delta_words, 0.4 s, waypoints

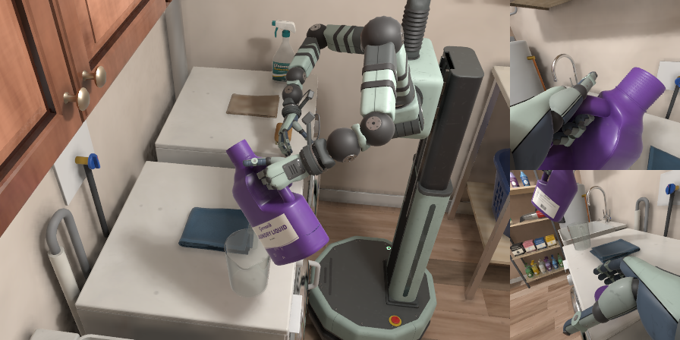R 143 949 1265, 51 52 -68, -79 -2 -61, 79, tips 13 -7 104, 18 84 105, 3 85 105, -11 85 102. L 9 704 819, -54 71 45, 71 10 70, 0, tips 56 -80 67, 18 -29 56, 5 -27 49, -10 -26 45. Camera 1068, 0 64 77, 100 0 0

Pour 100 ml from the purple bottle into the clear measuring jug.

R right 1 away 1 tipaway 0 close 1t500500500i500501501m500500500r500500500 L right 27 down 29 near 31 tipnear 4 ccw 2 tipright 5t497499500i501498495m499495497r500496494
